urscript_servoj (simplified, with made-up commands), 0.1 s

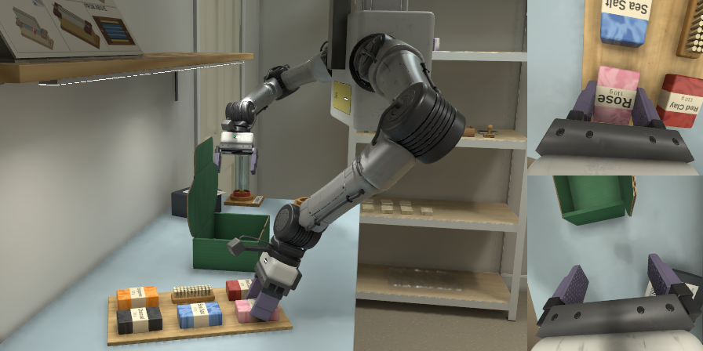R joints 57 69 -86 133 -110 50 -15, 349 -211 174, 11 49 -87, 98 -21 0, 94. L joints 25 80 -78 118 -164 41 80, 328 432 31, 43 4 -90, 9 -100 0, 55. Torso joints 651. Base. Camera 419 1539 524, -9 -97 -21, -100 8 2
right: servoj([0.9892, 1.2060, -1.4970, 2.3220, -1.9206, 0.8653, -0.2605])
right: rq_move(0)
left: servoj([0.4319, 1.4012, -1.3673, 2.0598, -2.8609, 0.7226, 1.4010])
left: rq_move(106)
set_torso([0.651])
set_base([0.000, 0.000, 0.0000])

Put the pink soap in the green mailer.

left: rq_move(215)
set_base([0.000, 0.000, 0.0001])
